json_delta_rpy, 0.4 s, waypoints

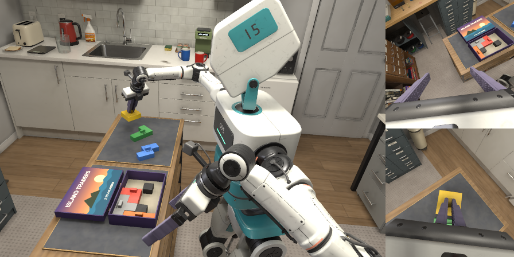R 453 -594 138, 21 -38 -90, -87 -49 0, 11. L 386 313 301, 54 -24 -81, -55 -83 -13, 128. Base. Camera 441 796 854, -20 -83 -51, -98 20 5

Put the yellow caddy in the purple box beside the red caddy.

{"right": {"position": {"x": 2.7, "y": 85.9, "z": 9.8}, "rotation": {"roll": 0.2, "pitch": 0.2, "yaw": 25.2}, "grip": 0.00}, "left": {"position": {"x": 0.1, "y": 0.2, "z": -0.1}}}
